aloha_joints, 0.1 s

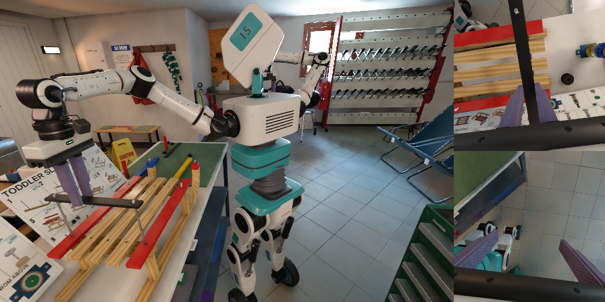R joints -2 131 33 110 -41 97 -143, 320 -300 366, 0 0 -100, 0 -100 0, 128. L joints 150 45 55 73 -131 -89 95, -37 712 297, 0 0 -100, -70 71 0, 23. Torso joints 389. Base. Camera -618 654 602, 75 -52 -40, -58 -81 -4
[2.620, 0.782, 0.961, 1.268, -2.278, -1.548, 1.654, 0.18, -0.042, 2.287, 0.573, 1.927, -0.721, 1.692, -2.496, 1.00, 0.389, 0.000, 0.000, 0.000]

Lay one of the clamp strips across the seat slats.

[2.610, 0.783, 0.971, 1.282, -2.273, -1.536, 1.648, 0.00, -0.042, 2.287, 0.573, 1.927, -0.721, 1.692, -2.496, 1.00, 0.389, 0.000, 0.000, 0.000]
